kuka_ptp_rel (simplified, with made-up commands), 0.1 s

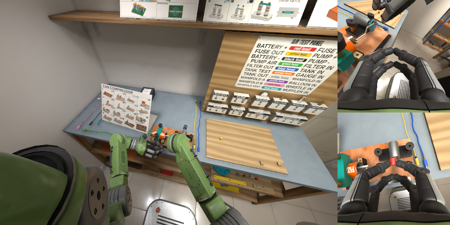R joints -42 -37 83 58 127 95 -67, 482 25 117, 56 -4 -83, -17 -98 -6, 8, tips 18 -13 146, 18 12 146, -18 6 146, -18 -4 147. L joints 31 -29 56 58 118 -140 60, 398 140 78, 14 -91 -38, -92 -26 30, 0, tips 18 5 146, 18 -8 146, -18 -7 146, -18 6 146. Torso joints 788. Base. Camera 109 19 774, 65 15 -74, 23 -97 0

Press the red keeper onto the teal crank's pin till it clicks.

R: PTP_REL {A1 -0.34, A2 -2.41, A3 -0.81, A4 1.62, A5 1.17, A6 -1.86, A7 -0.86}
R: GRIP(0.0)
